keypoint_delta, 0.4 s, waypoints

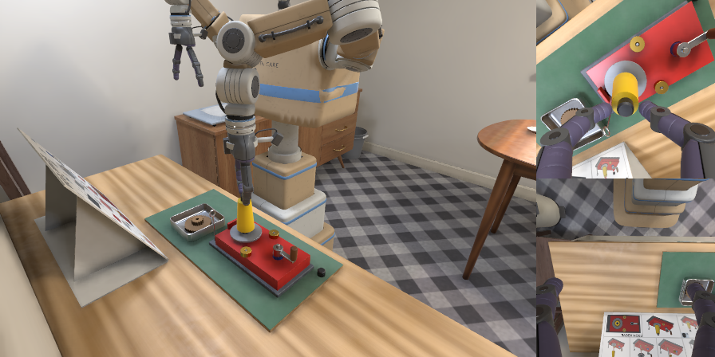R -252 184 1021, 0 100 0, 68 0 -73, 126, tips 0 -74 146, 0 74 147. L -55 357 606, 0 100 0, 26 0 -97, 28, tips 0 22 146, 0 -22 147. Base. Camera 522, 0 47 88, 100 0 0

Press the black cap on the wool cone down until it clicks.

R501500500499500500499500500i500500500 L500502501497501506502501491t500494500i500506500 B501500500
